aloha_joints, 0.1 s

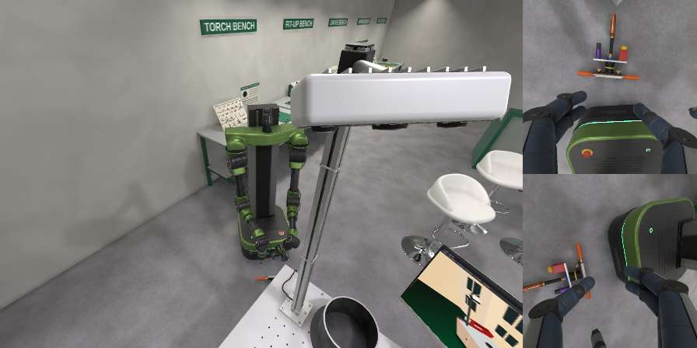R joints -15 6 86 -5 -82 -157, 443 -112 416, -48 5 -88, -87 13 48, 42, tips 0 -30 145, 12 29 147, -12 29 147. L joints -17 12 76 41 -86 98, 491 19 410, -8 -1 -100, -14 -99 2, 65, tips 0 42 146, 12 -40 147, -12 -40 147. Torso joints 299. Base. Camera 1374 -301 1866, -79 16 -59, 19 98 1
[-0.290, 0.212, 1.320, 0.719, -1.504, 1.708, 0.52, 0.000, 0.042, 0.146, 0.012, -0.040, 0.147, -0.012, -0.040, 0.147, -0.258, 0.106, 1.501, -0.095, -1.428, -2.745, 0.33, 0.000, -0.030, 0.145, 0.012, 0.029, 0.147, -0.012, 0.029, 0.147, 0.299, 0.000, 0.000, 0.000]

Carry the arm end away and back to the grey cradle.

[-0.289, 0.216, 1.293, 0.721, -1.486, 1.691, 0.52, 0.000, 0.042, 0.146, 0.012, -0.040, 0.147, -0.012, -0.041, 0.147, -0.257, 0.106, 1.481, -0.095, -1.408, -2.743, 0.33, 0.000, -0.031, 0.145, 0.012, 0.029, 0.147, -0.012, 0.029, 0.147, 0.275, 0.000, 0.000, 0.000]
